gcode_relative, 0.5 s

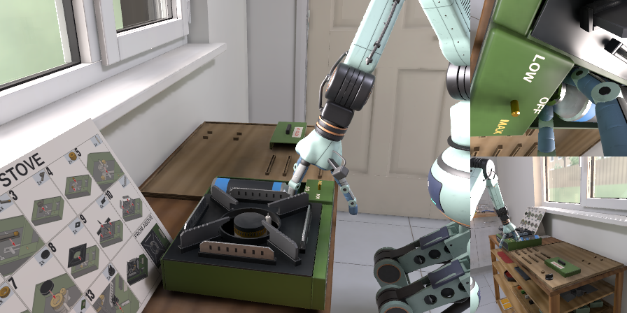R 367 367 60, 35 0 -94, 94 -2 35, 93, tips 0 -112 126, 24 9 152, -23 9 149. Base. Camera 292 1243 497, 22 -90 -37, -97 -22 -3

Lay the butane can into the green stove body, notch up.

G91 G1 X1.3 Y-0.4 Z2.3 A0.0 B0.0 C0.0 S76.1
M100 (index) -2.5 -0.4 -1.1
M100 (middle) 2.9 0.1 -2.3
